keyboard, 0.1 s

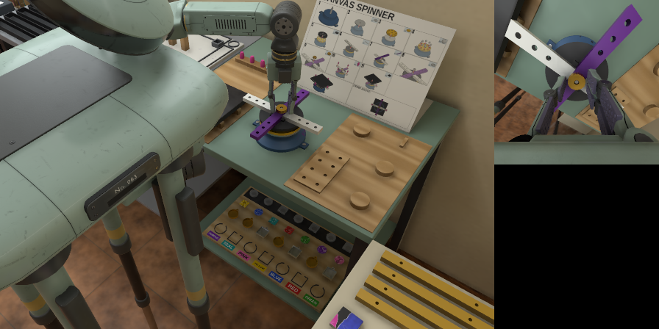R 86 729 954, 0 100 -1, 100 0 2, 36. Base. Camera 836, -1 71 70, 100 1 0

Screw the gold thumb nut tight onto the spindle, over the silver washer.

> q9
